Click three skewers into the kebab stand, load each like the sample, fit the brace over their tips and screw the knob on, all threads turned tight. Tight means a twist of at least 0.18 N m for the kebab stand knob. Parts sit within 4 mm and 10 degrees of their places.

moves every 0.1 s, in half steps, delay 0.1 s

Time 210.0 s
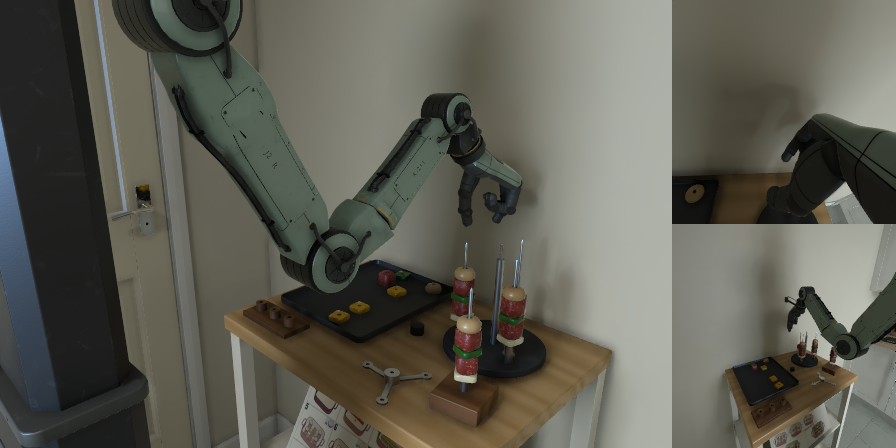C518 R569589522496598520599500517028t520524649i520589650m508553589r486548580e488580453

R443534583496532499500
R445536581498534501500
R449534582500534500500
R451534581500534500500
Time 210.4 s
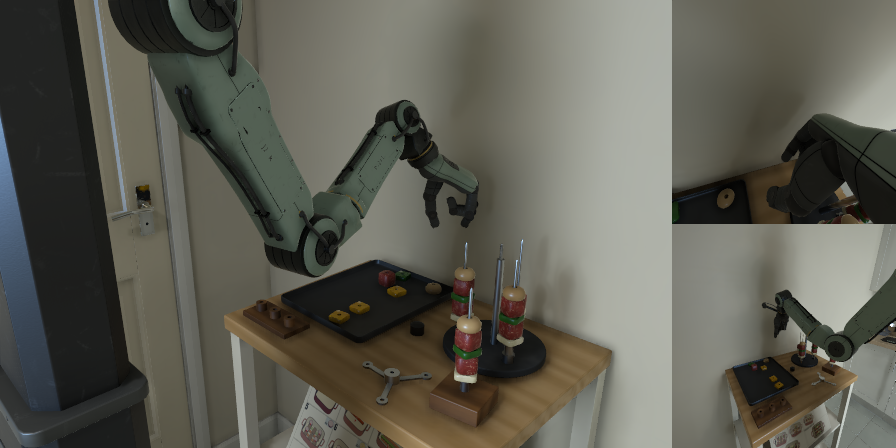C518 R556597540501598518600500490028t520524649i520589650m508553589r486548580e482576465

R452534579502534500500
R455534575504534499500
R457534574504532499500
R463530567505530497500
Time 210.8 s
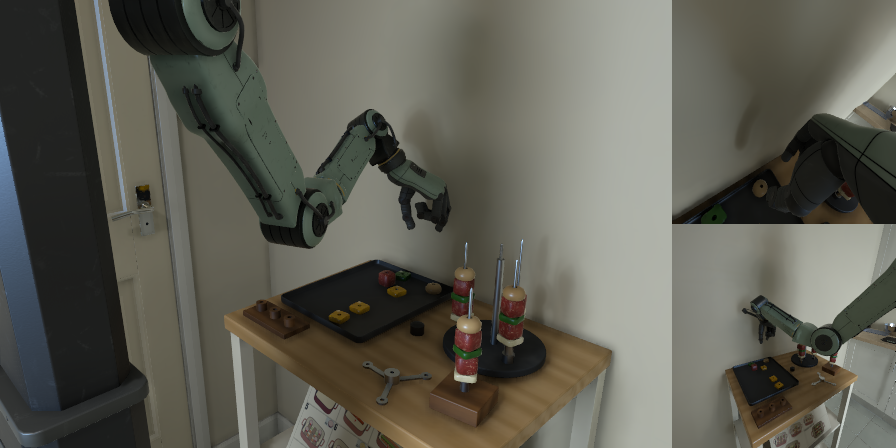C518 R546605558507598518593500464028t520524649i520589650m508553589r486548580e479568480

R469526558505528497500
R473524553507524498500
R479520544505520497500
R485514529504514499500
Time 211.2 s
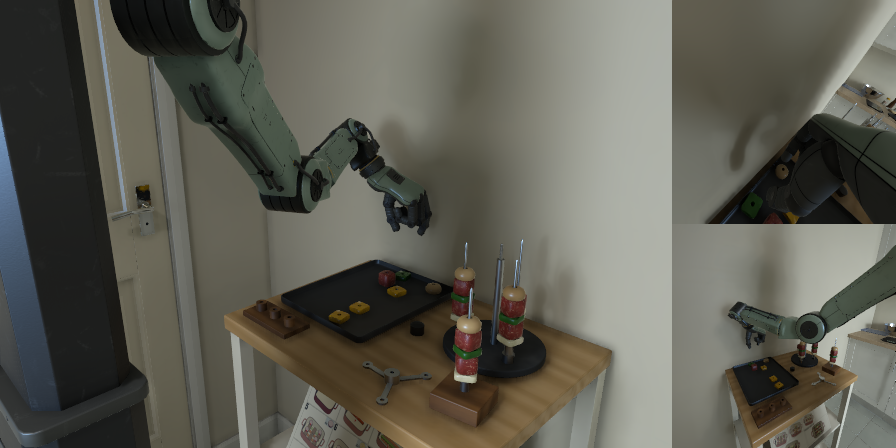C518 R540611571513597519584499446028t520524649i520589650m508553589r486548580e477557492

hold
hold
R500500498
hold
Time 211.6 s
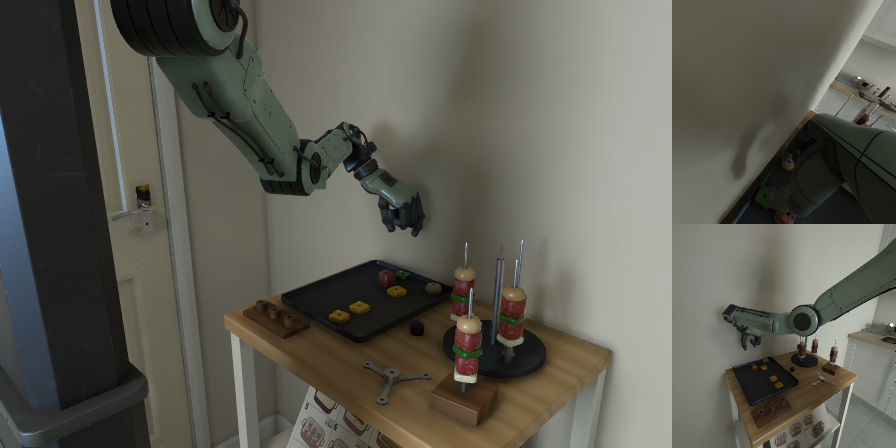C518 R538612573514597520582500442028t520524649i520589650m508553589r486548580e477555494

hold
R500504500
R500514500e500514500
R500530498e500530502
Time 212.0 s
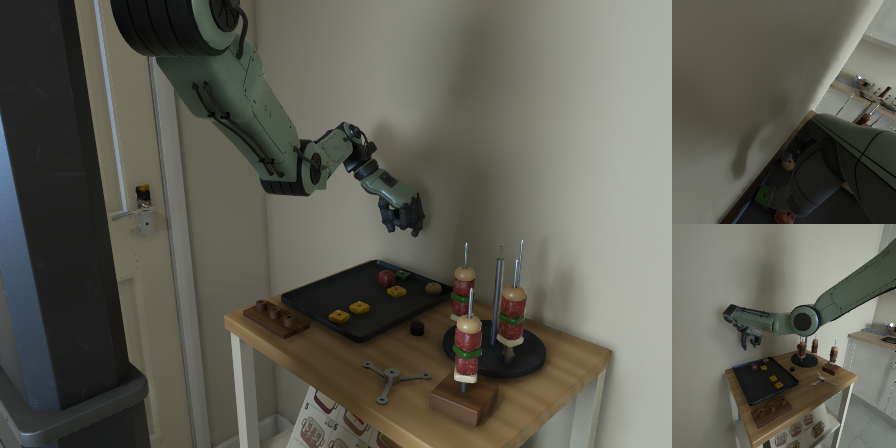C518 R538613574514597520582500443028t520524649i520589650m508553589r486548580e477556494

R500544498e500538502
R502546500e500536502
R500540502e500536502
R500536500e500538502
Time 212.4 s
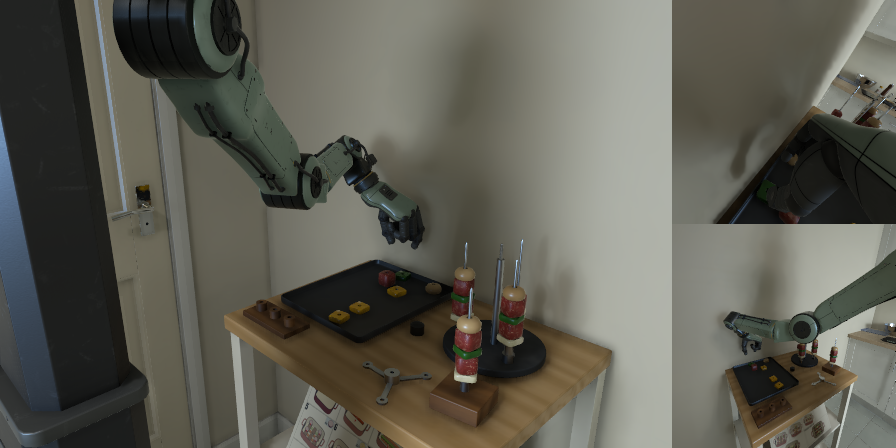C518 R538622573514597520582500443028t520524649i520589650m508553589r486548580e477564494

R500536500e500538500
R500536498e500538500
R500530500e500538500
R500516500e500530500
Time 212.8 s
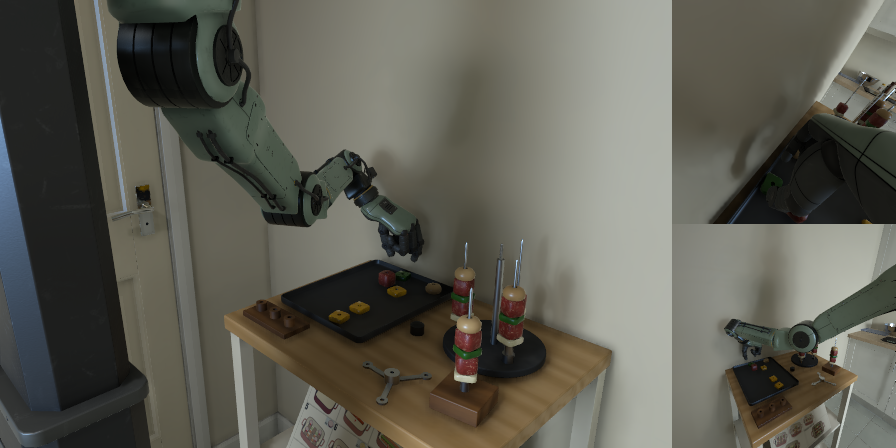C518 R538630573514597520582500443028t520524649i520589650m508553589r486548580e477573494

Re500514502
hold
hold
hold
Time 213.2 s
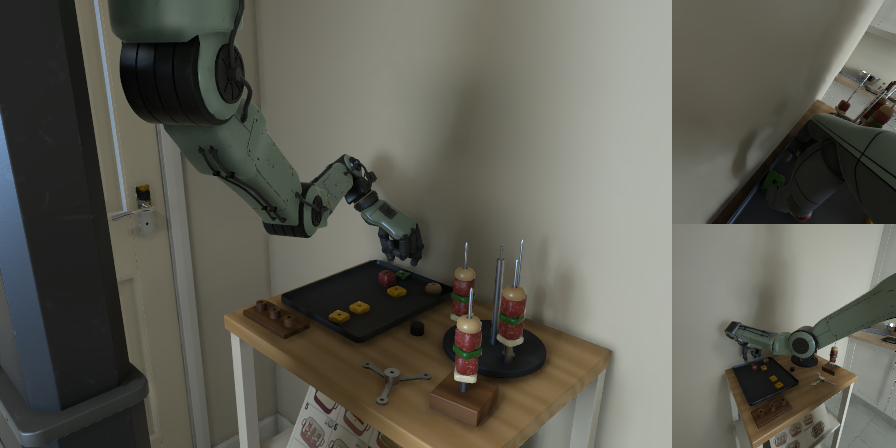C518 R538631573514597520582500443028t520524649i520589650m508553589r486548580e477574494

R500502500
R500502500498500500500
hold
hold
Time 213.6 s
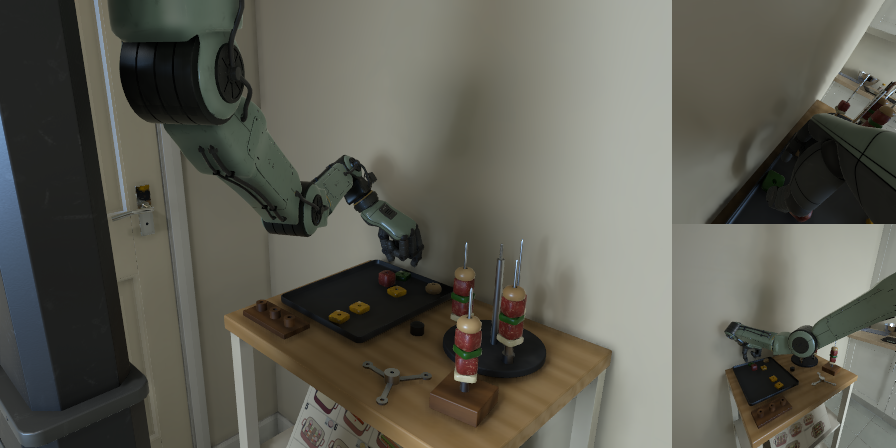C518 R538632573514597519582499443028t520524649i520589650m508553589r486548580e477574494

hold
R500502498497494503500
R500502498495488505500
R501504496493484504500
R501508496490482506500
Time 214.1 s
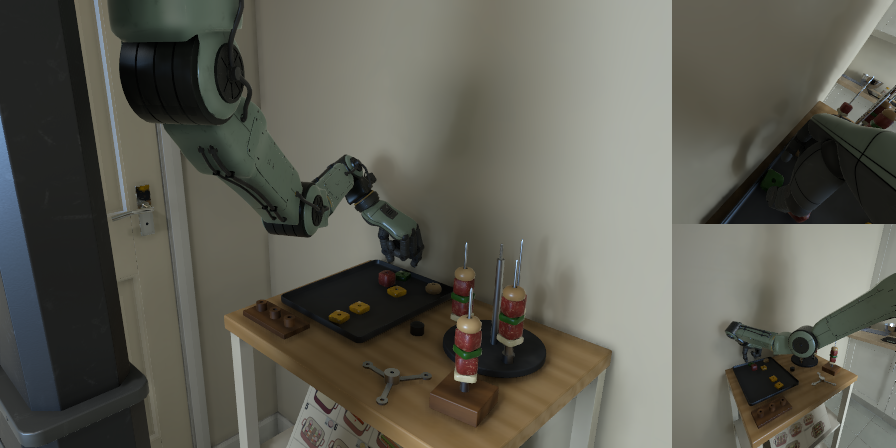C518 R538632573511598518585500448028t520524649i520589650m508553589r486548580e477575493

R501522496493486504500
R500536500498492501500
R500542500500496502500
R500534500
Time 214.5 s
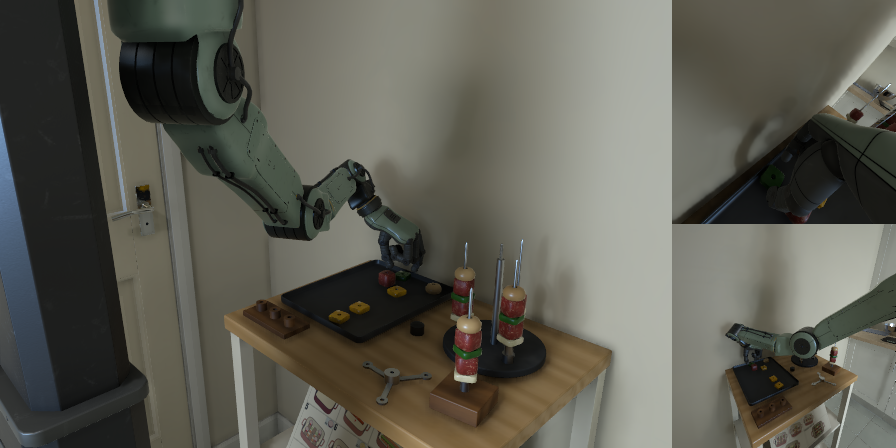C518 R538638572507599514590500456028t520524649i520589650m508553589r486548580e478575493

R500520500
hold
hold
Ri499499500
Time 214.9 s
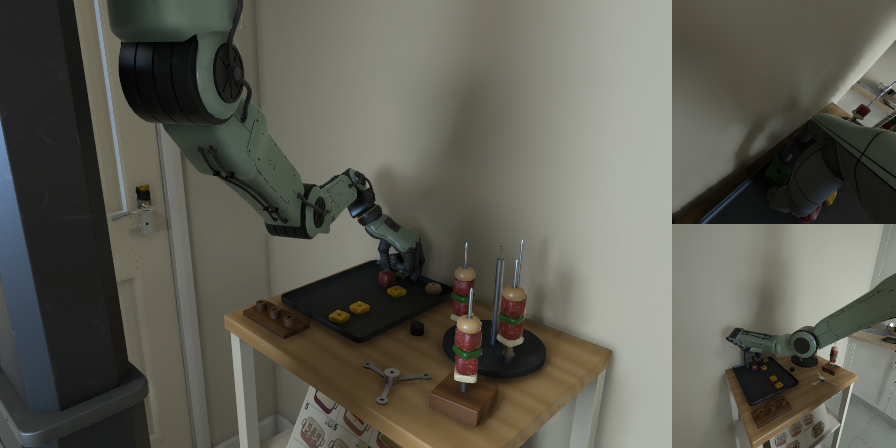C518 R538641573506599514590501456027t519524649i520589650m508553589r486548580e478575493

Rt500501500
Rt500505500i500496500
Ri500495500
hold
Rt500505500i500495500
Ri501495500
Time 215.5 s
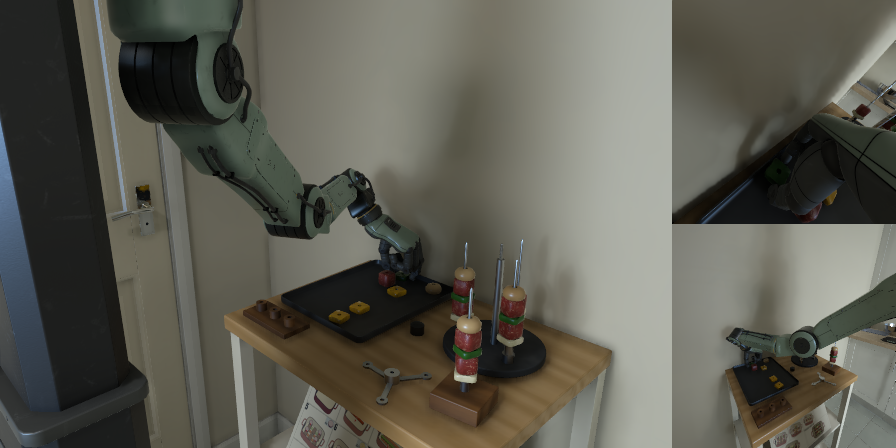C518 R538641573506599514590501456022t520528649i520585650m508553589r486548580e478575493

Rt500505500i501495500
Rt500502500i500499500
Rt500506499i500496499m500500499r500500499
R500506498t501509498i501492498m500500496r500500496
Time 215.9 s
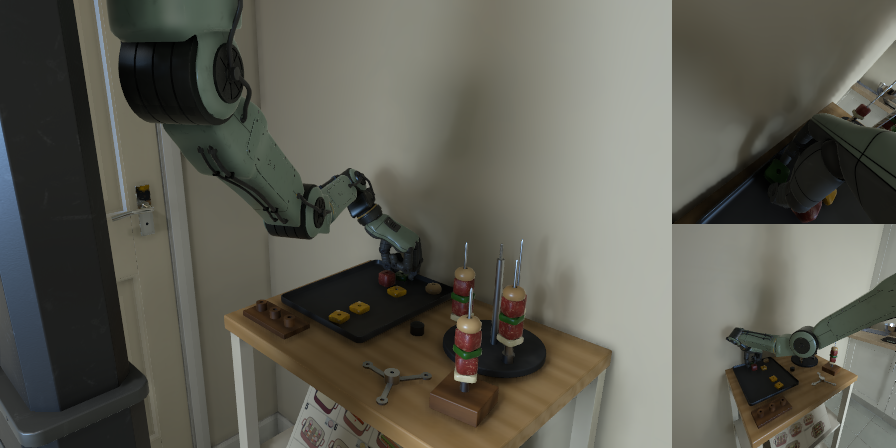C518 R538641573506599514590501456020t520529649i520582650m508553589r486548580e478575493

Rt501511497i501490497
Ri501491498m500500496r500500496
Rt501511497i501490498m500500496r500500497
Rm500500496r500500497
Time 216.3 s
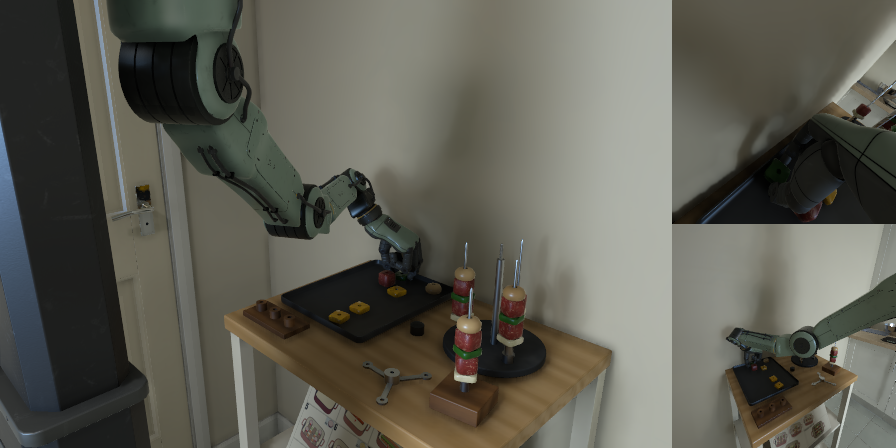C518 R538641573506599515590501456018t520530648i520580649m508553585r486549575e478575493

Rt501511498i501491498m500500496r500501497
R500500498m500500496r500501497
R500478498
R501454496498498500500t501510498i501493498m500500497r500501497
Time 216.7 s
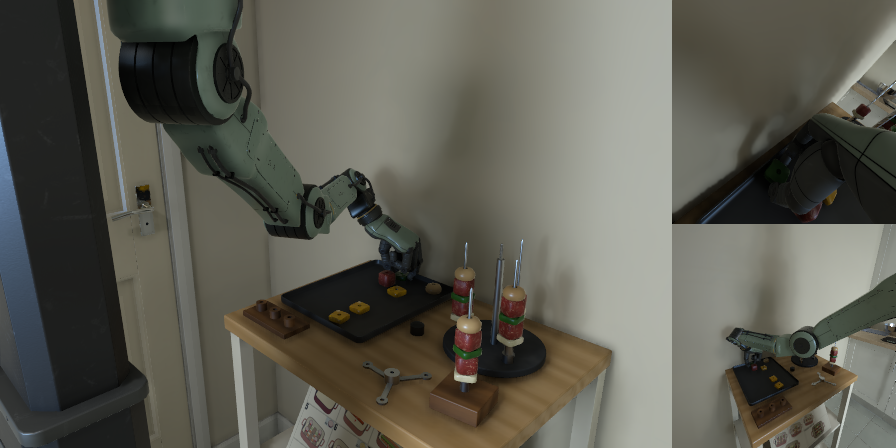C518 R538641572506599514590501456018t520530648i520580650m508553579r486549571e478576493

R508444485498492500500t501509499i501494499m500501497r500501497
R513448472500484500500t501510498i501492498
R517452465500480500500i501491498r500501498
R523452458498476500500t500511498i501490498r500501499
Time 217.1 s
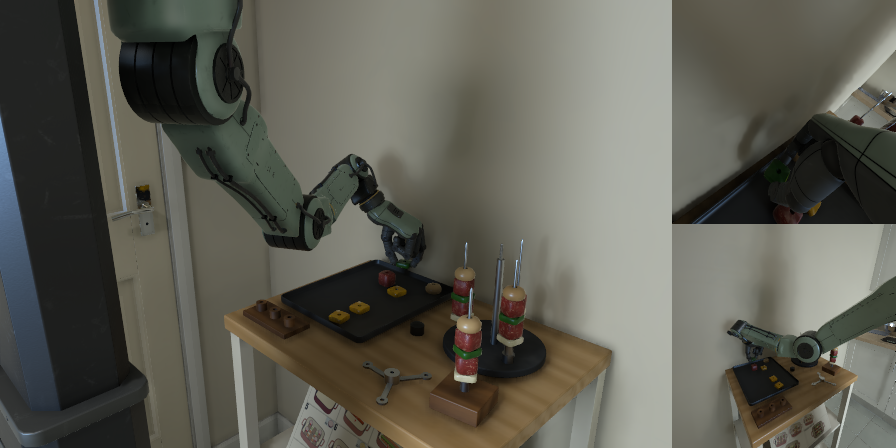C518 R540629568505599514593500464018t520531649i520581650m508554576r486551568e478583486

R526452455498474500500t501511498
R529452448498470500500
R533452440500466500500
R539450435500464502500
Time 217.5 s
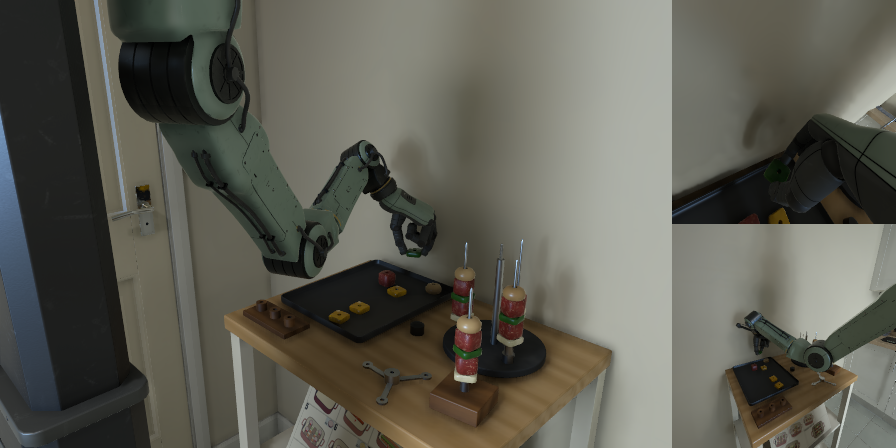C518 R546618558502599514599500485017t520531649i520581650m508554576r486551567e480591474

R541450434498464501500
R543452434500464500500
R543454434500464500500
R546456431500464500500
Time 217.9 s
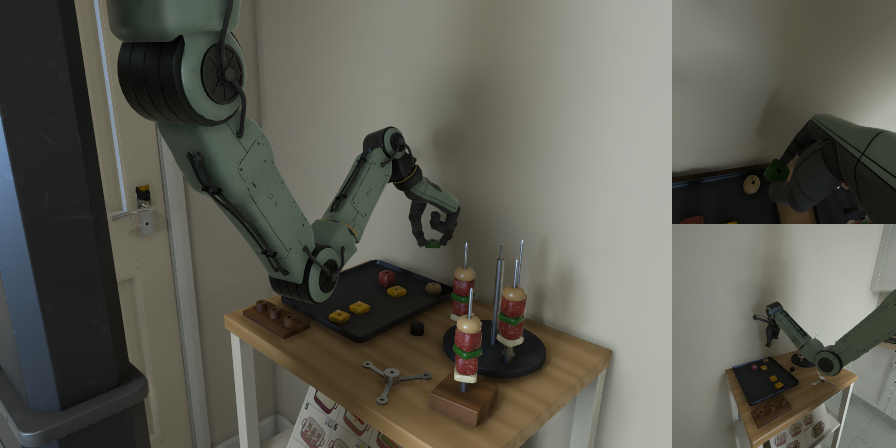C518 R555607543498599514599500513017t520531649i520581650m508554576r486551567e486595464

R548456431500464500500
R548456430500464500500
R550456430501464502500
R552458430501464502500
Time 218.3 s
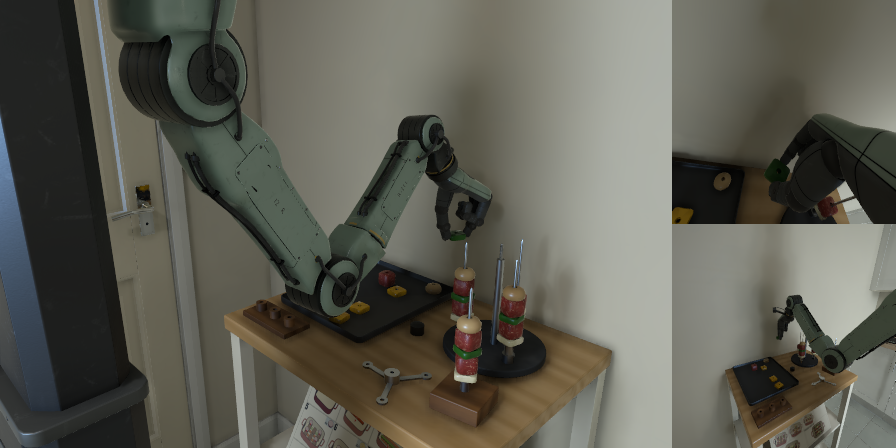C518 R565597527494599513591500540017t520531649i520581650m508554576r486551567e496595456

R553460429500464500500
R551462428500464500500
R550462430500466502500
R552468430500466502500
